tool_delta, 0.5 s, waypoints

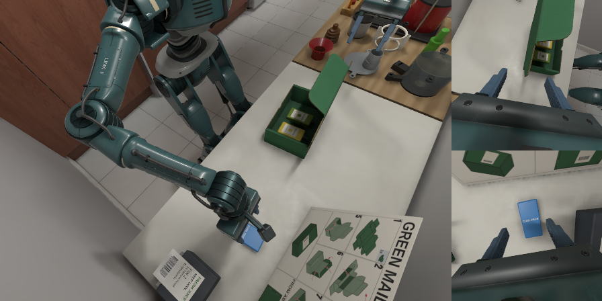R 9 593 110, 19 98 -11, -51 0 -86, 74. L 389 459 614, -33 80 -50, -85 -2 53, 74. Base. Camera 710, -7 87 49, 100 8 0

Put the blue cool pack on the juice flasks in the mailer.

R477507598499500501500 L500500500
